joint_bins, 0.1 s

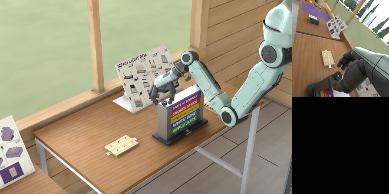R joints 39 19 104 28 -97 -41, 564 -258 242, 1 0 -100, 98 21 0, 49, tips 20 21 149, 31 89 150, 9 89 150, -13 48 80. Torso joints 822. Base. Camera 225 1484 1344, 20 -83 -52, -97 -23 -1

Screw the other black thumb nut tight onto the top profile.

129 127 129 128 128 128 104 126 130 127 128 128 128 128 128 128 128 128 128 128 128 128 128
